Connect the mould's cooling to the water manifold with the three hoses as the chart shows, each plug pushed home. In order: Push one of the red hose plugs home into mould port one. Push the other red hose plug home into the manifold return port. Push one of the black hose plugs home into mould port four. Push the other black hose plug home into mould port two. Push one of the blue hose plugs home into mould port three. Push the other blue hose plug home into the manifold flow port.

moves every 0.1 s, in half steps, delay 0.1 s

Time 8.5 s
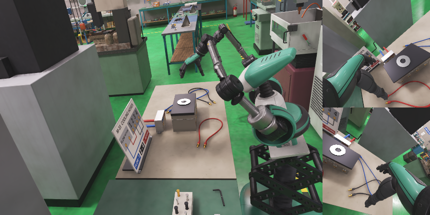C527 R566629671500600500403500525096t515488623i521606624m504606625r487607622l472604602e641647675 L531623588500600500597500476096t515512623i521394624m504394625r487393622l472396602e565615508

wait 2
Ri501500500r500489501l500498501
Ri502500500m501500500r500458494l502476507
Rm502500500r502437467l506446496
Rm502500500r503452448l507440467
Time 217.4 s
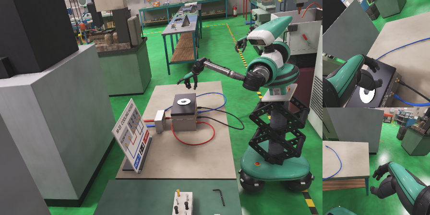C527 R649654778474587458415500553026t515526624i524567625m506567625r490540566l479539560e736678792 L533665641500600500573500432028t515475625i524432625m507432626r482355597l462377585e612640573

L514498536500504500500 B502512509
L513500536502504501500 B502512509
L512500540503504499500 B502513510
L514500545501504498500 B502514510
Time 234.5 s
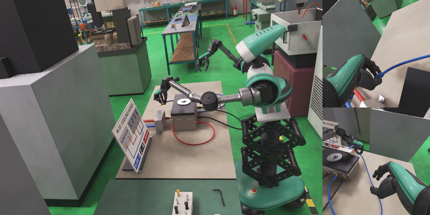C527 R553655693489588454402498520026t515526624i524567625m506567625r490540566l479539560e634671743 L478689647499600500563501422010t515471624i523446626m505447626r488454586l479456576e551664570

R390506475505502505500 L500492399500518498500
R392506473505502507500 L502496399500520498500
R392506475505504507500 L504498399500524498500
R392506475 L507500405500528498500
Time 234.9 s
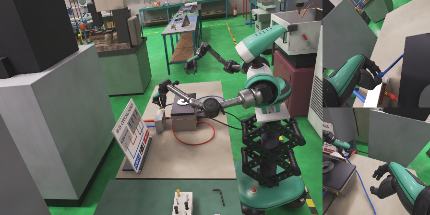C527 R530657689486589457402495520026t515526624i524567625m506567625r490540566l479539560e614672736 L478688626499600500552500414010t515471624i523445626m505447626r488454586l479456576e552667556

R392508475503502506500 L509500410502530498500e510500450
R394514471505502505500 L509502424500526498500
R397518466507504507500 L507500441500522500500
R404526455507504507500 L506500463500514500500
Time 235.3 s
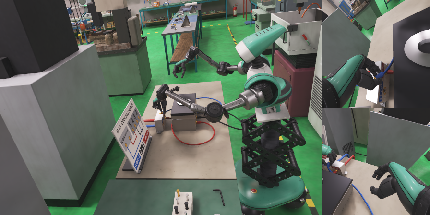C527 R507659683484590460403492521026t515526624i524567625m506567625r490540566l479539560e599670725 L479688609500600500534500406010t516471625i523445626m505447625r488454586l479456576e554668547

R413536446505504509500 L502498484500506498500
R422546439507502509500
R428552434507502509500
R433552430507502509500
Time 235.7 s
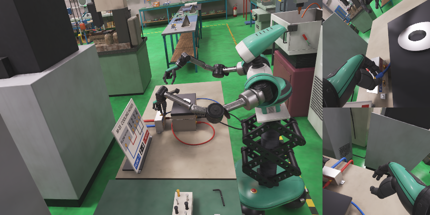C527 R489667672479591465403486522026t515526624i524567625m506567625r490540566l479539560e589671714 L479688606500600501530500405010t516471625i523445626m505447625r488454586l479456576e554667547

R435554429507504509500
R442550435507504509500
R449544442505502507500
R458534453505502505500
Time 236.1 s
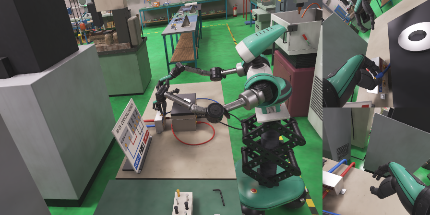C527 R476678658474592470405480523026t515526624i524567625m506567625r490540566l479539560e583672701 L479688605500600500530500405010t516471625i523445626m505447625r488454586l479456576e554667547

R467526464503502506500
R479516476
R491508489500500502500
hold
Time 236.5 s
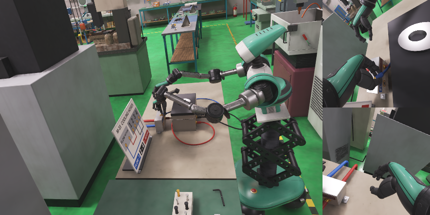C527 R470683652471591472405477523026t515526624i524567625m506567625r490540566l479539560e581672695 L479688606500600500530500405010t516471625i523445626m505447625r488454586l479456576e554667547

hold
R502500500 Lr500498504l499499504
Lr501505500l501503500
Lr500495506l498497505
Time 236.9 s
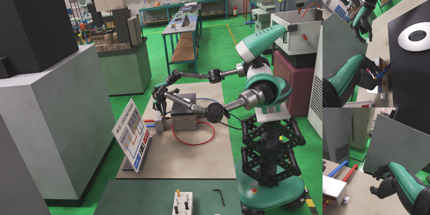C527 R470683652471591472405477523026t515526624i524567625m506567625r490540566l479539560e581672695 L479688606500600500530500405010t516471625i523445626m505447625r488454589l479457578e554667547

Lr500495506l498497505
Lr500495506
Lr500494505l500495504
Lr500494505l500495504
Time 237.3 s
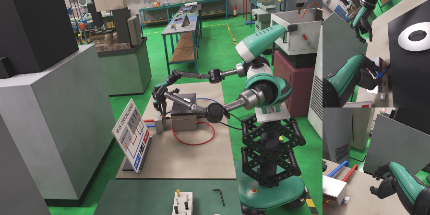C527 R470683652471591472405477523026t515526624i524567625m506567625r490540566l479539560e581672695 L479688606500600500530500405010t516471625i523445626m505447625r489448596l477453584e554667547

Lr500494505l500495504
Lr500493505l499495504
Lr499493504l499494504
Lr499493504l499494504
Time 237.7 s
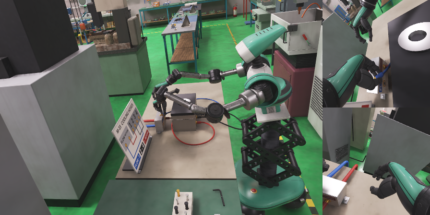C527 R470683652471591472405477523026t515526624i524567625m506567625r490540566l479539560e581672695 L479688606500600500530500405010t516471624i523445626m505447625r488439602l476445589e554667547

Lr499493504l499494503
Lr500492503l499494503
Lr500505502l500504501
Lr501504502l500504501
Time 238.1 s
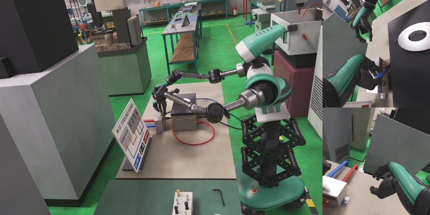C527 R470683652471591472405477523026t515526624i524567625m506567625r490540566l479539560e581672695 L479688606500600500530500405010t516471624i523445626m505447625r487432607l475440593e554667547

Lr501495503l502503501
Lr501492503l501496502
Lr500491503l501493503
Lr499491502l499493503
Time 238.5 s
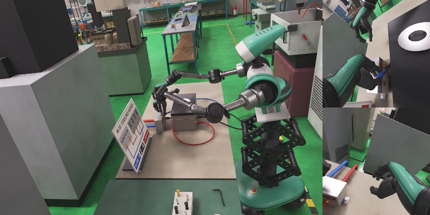C527 R470683652471591472405477523026t515526624i524567625m506567625r490540566l479539560e581672695 L479688606500600500530500405010t516471624i523445626m505447625r488428611l476439596e554667547

Lr499491502l499493502
Lr499491502l498493502
Lr499491501l498493502
Lr499490501l498492501
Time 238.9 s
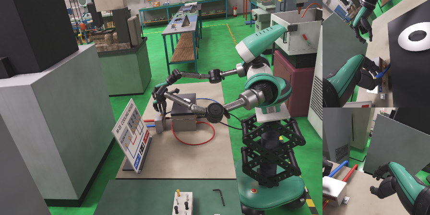C527 R470683652471591472405477523026t515526624i524567625m506567625r490540566l479539560e581672695 L479688606500600500530500405010t516471624i523445626m505447625r487416613l474430599e554667547

Lr499490500l499492501
Lr499490500l499492500
hold
Lr501504503l500503502
